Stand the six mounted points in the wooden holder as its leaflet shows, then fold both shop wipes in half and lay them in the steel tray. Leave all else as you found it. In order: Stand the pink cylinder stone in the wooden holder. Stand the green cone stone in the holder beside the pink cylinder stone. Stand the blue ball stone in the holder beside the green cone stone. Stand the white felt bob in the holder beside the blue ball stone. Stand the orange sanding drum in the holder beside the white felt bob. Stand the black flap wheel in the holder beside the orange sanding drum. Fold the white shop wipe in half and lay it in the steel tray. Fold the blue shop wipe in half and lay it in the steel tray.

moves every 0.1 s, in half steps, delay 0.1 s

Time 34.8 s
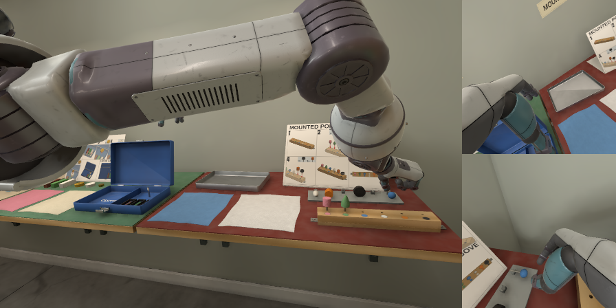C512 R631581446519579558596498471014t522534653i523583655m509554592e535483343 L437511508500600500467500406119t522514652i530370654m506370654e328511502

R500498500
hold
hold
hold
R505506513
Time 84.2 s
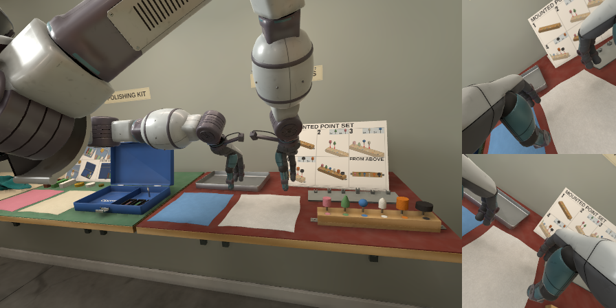C512 R543571459501600500534500594072t522512653i530604655m506604654e515429365 L497571476500600500466500406072t521488653i530396655m506396654e377515485

hold
hold
hold
R501514498 L501512498
R503532497 L503528497
R506556496500498500500 L506552496
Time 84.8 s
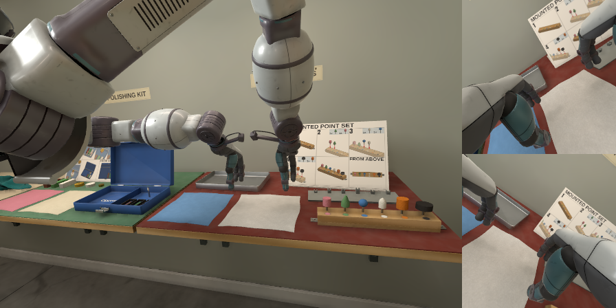C512 R543572459501600500534500594072t522512653i530604655m506604654e516430364 L497572476500600500466500406072t521488653i530396655m506396654e377515485

R507572494 L508566497500498500500e508530488
R505574494 L506568496e508532488
R504562495 L506558496e502546486
R501546498 L501546498e499558484
R500534500502500501500 L499536497e498544486
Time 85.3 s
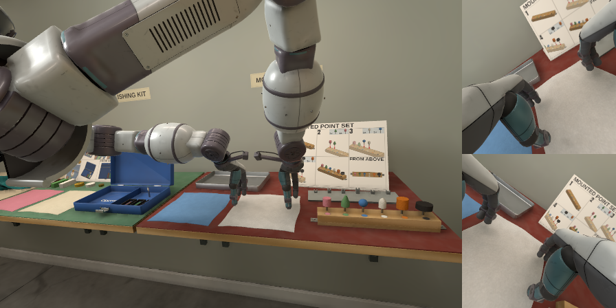C512 R545589457500600500534500594072t522512653i530604655m506604654e524445363 L499587475500600500466500406072t521488653i530396655m506396654e378525482

R500528500 L498528499
R500524500 L500524500
R501516498 L500516500
Ri500501500
hold
